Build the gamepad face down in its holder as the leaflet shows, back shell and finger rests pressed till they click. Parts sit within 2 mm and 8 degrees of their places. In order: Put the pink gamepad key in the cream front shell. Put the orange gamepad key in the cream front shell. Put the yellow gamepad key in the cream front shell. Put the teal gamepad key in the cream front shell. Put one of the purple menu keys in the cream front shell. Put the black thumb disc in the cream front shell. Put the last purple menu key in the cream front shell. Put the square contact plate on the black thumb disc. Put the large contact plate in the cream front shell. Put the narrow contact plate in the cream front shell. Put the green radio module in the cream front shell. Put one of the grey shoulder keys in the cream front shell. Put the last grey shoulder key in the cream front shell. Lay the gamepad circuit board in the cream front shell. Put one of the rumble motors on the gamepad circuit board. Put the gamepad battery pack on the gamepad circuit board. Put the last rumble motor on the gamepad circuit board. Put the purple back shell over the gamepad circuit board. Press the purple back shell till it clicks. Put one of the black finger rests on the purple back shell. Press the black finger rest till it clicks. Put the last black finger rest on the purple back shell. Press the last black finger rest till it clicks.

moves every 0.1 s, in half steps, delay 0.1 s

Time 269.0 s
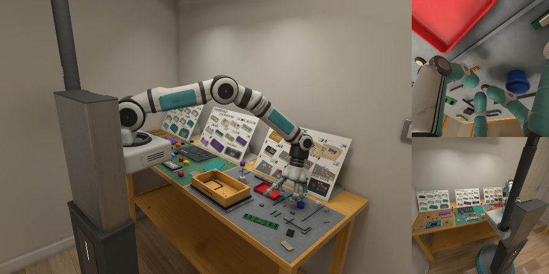C517 R585639477481595475558490419016t500484633i613463629m510513632r491513633l387463629e512523483

R499494502
R500488504
R500478504
R499470502
R497464501
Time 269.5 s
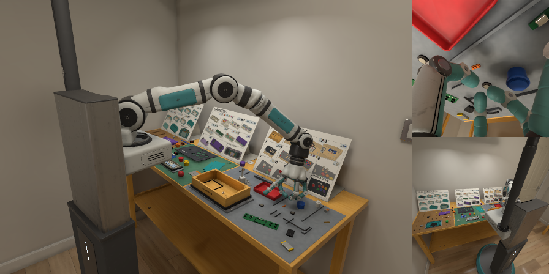C517 R585637478481595475558490419016t500484633i613463629m510513632r491513633l387463629e511522483

R497464501
R498476499
R498488499
hold
hold
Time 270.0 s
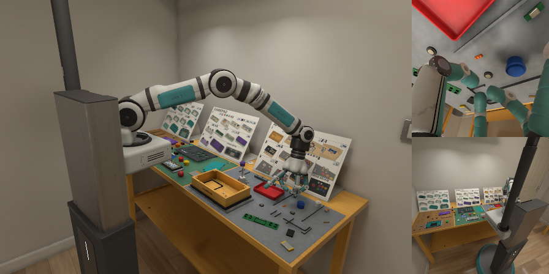C517 R585630478481595475558490419016t500484633i613463629m510513632r491513633l387463629e510518483

R502494505502508496500
R506492511500518494500
R510492517500528489500
R513494520500538485500
R513496520500546483500
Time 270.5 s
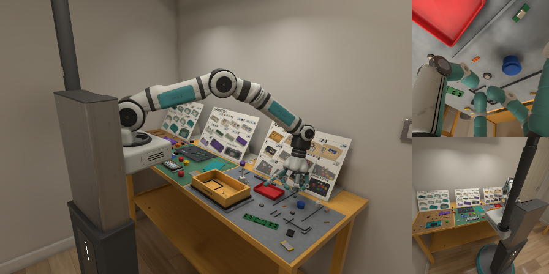C517 R587629480483596478546488412016t500484633i613463629m510513632r491513633l387463629e510518484

R513498520502552484500
R513498520502554484500
R511500520502554484500
R511500520504554484500
R512500518506554485500
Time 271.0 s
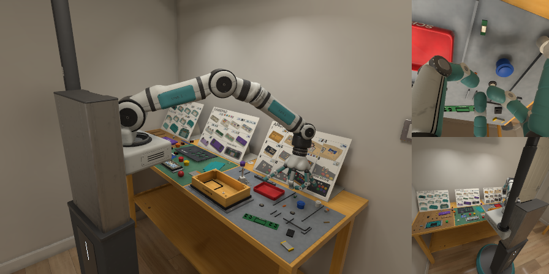C517 R592629486489598486498485401016t500484633i613463629m510513632r491513633l387463629e510518484

R512502518506554485500
R512504518505554487500
R513504520506552490500
R513506520507550492500
R511510520507542492500
